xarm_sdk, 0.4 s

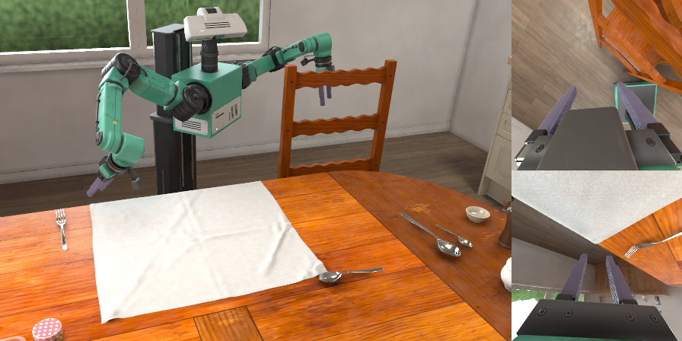R -24 -557 812, -65 4 -76, -9 -100 2, 36. L 403 329 917, 17 5 -98, 0 -100 -5, 80. Camera 937 -1568 1552, -36 82 -45, 91 42 4
right.set_servo_cartesian([-23.8, -557.3, 811.6, 178.6, 40.3, -6.0])
right.set_gripper_position(385)
left.set_servo_cartesian([403.0, 329.1, 916.5, -177.3, -9.6, -0.2])
left.set_gripper_position(850)

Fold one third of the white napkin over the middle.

right.set_servo_cartesian([67.9, -570.7, 833.3, 177.6, 30.1, -9.6])
left.set_servo_cartesian([403.4, 329.1, 916.7, -177.3, -9.6, -0.2])
